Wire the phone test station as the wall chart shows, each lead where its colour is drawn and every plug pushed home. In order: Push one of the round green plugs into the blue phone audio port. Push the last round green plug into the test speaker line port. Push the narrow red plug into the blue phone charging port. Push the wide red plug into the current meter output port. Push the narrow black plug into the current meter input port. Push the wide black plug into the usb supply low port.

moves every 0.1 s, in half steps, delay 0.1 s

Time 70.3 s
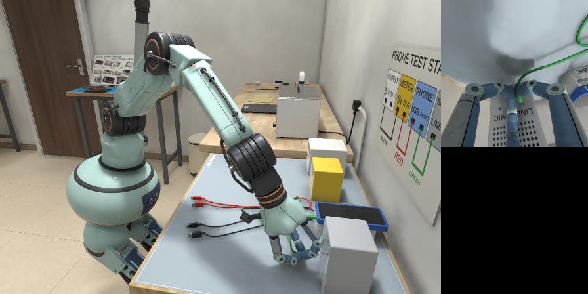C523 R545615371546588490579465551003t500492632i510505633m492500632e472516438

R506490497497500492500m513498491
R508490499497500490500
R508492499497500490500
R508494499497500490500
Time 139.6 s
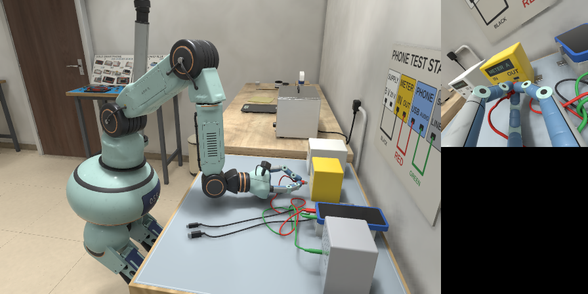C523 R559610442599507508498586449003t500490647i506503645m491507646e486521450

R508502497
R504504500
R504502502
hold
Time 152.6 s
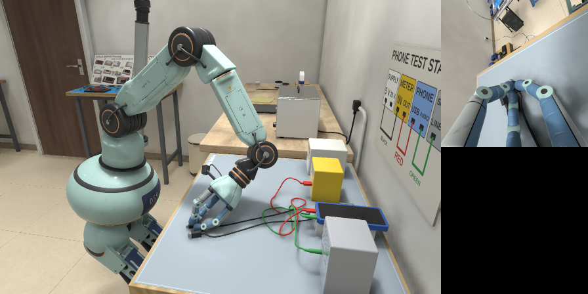C523 R484619409428562467556579526004t500491647i510503647m490503647e484513458

Rt500505498
R500498500
R500494500
R500486500
R500478500m506498497
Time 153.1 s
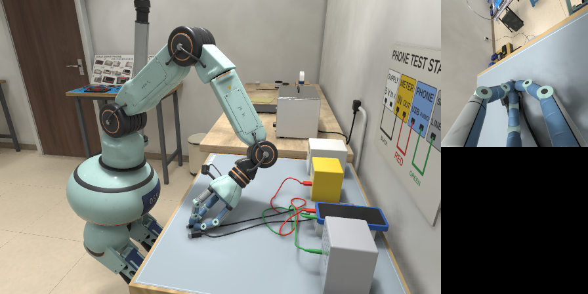C523 R484619409428562468556579526003t500492646i509504647m491504647e484512459

R500474500m506497497
R500474500
R500480500
R500486500
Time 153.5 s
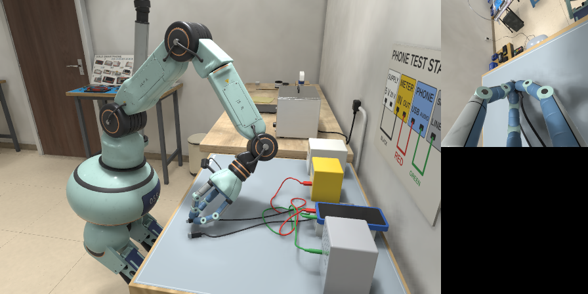C523 R484614409429562468556578526003t500493646i509504647m491504647e482509460

hold
hold
hold
R509482505496506482500t500506497i489495494m511495494
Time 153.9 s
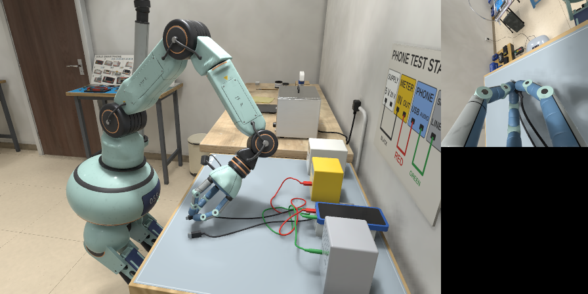C523 R484612409428562468556579526003t500493646i509504647m491504647e481508460

R515462513493512465500t500510495i483492490m516492490
R518452516490516455500t500511494i482492489m517492489
R520450516489518453500m517492489
R522448518491518451500
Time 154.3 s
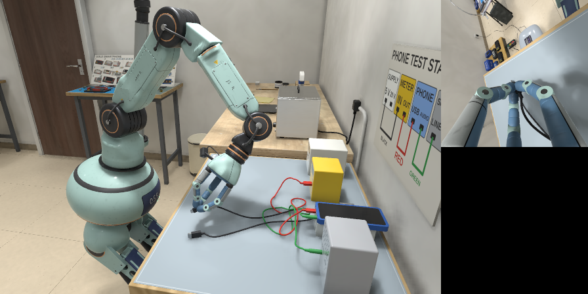C523 R487606411441575469574565517000t500494645i509504646m491504646e472499465

R522448518491518449500t500509495i482492489
R522450518491520451500
R524452520493522450500m517493489
R524456520495522450500
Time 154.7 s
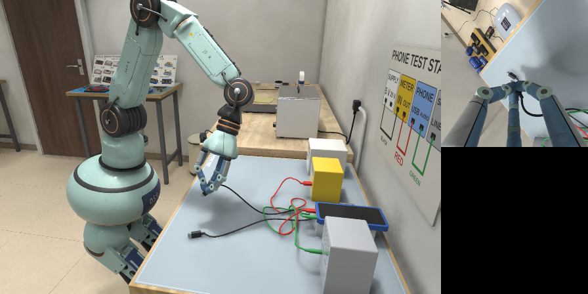C523 R493595415468590469594534501000t500495645i509504646m491503646e456487474

R524460520495522452500
R524466522497524452500
R526472522499524452500
R526476522501526452500
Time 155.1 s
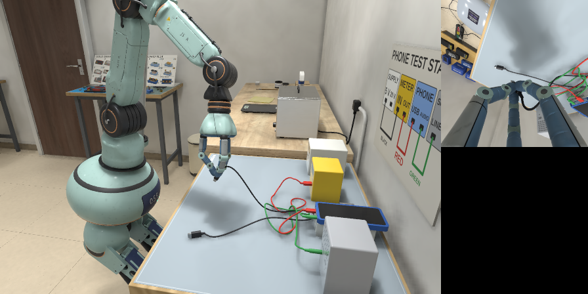C523 R499587420497595468598497483000t500495645i509504646m491504646e442481483

R529482525503528451500
R531492525506528455500t500508495i481493488
R533498527508528455500
R535500527508528455500
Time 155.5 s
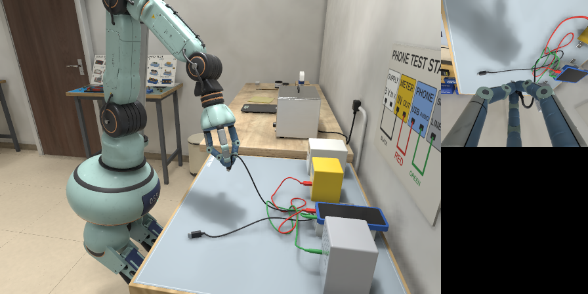C523 R506583425524591467585464462000t500495645i509504646m491504646e434479489

R535500529510528457500
R537502531512530457500
R537502531514528456500
R537502531514528458500m518494490
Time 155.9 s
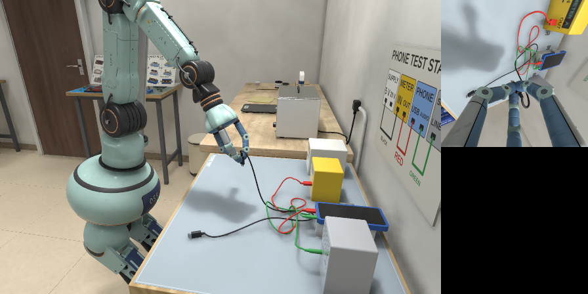C523 R515583431546582465558443442000t500495645i509504646m491503646e430478491

R537502531516528458500
R542502534520526458500
R542502536522524458500
R542504538524524457500
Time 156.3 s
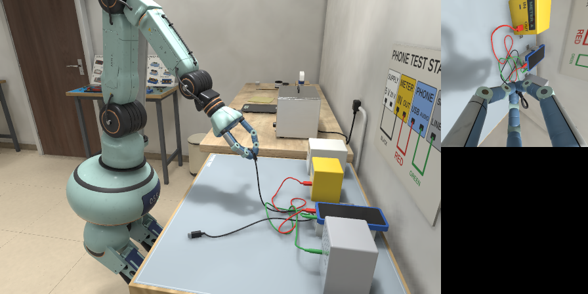C523 R523583436562569463525438426000t500495645i509504646m491504646e431478490

R544504536524524457500
R546502536524524457500
R546504536524524457500
R548510538522524458500
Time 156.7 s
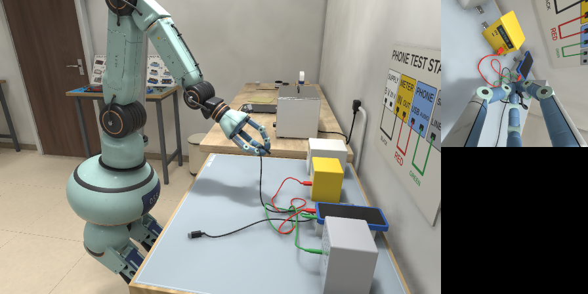C523 R533583444575554461490451414000t500495645i509504646m491504646e438479487

R552518541522526458500t500507497i480493488m519494489
R557538545520528458500
R561560546516530460500
R561578546510530461500
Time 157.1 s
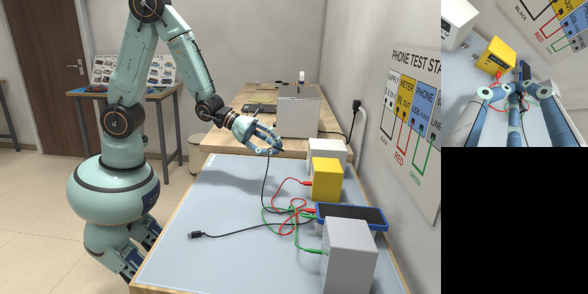C523 R545587453580536452460473412000t500495645i508504646m491504646e457486486

R559590545504530461500
R549584533501524466500
R542572522497518472500
R534546503496510482500
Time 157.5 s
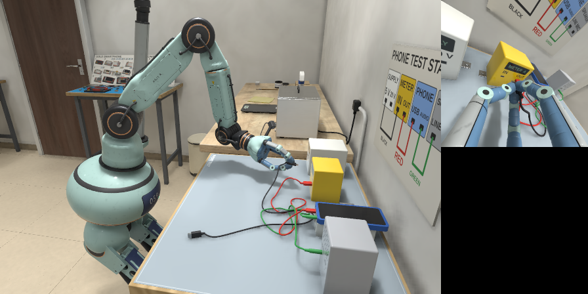C523 R557604461575517437437492423000t500495646i509504646m491504646e489509494

R527528489
R515514488500500498500
hold
hold
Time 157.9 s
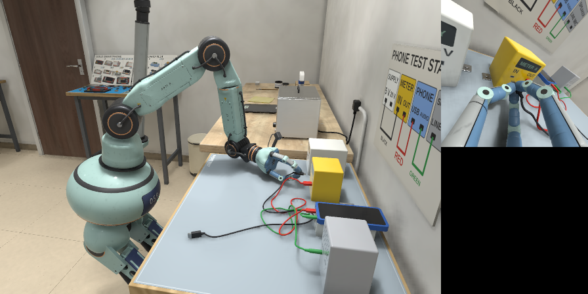C523 R563611460573510433433496426000t500495646i509504646m491504646e498520496

hold
R504500498500500498500i480494487
R508498497499498494500
R510498497497498494500
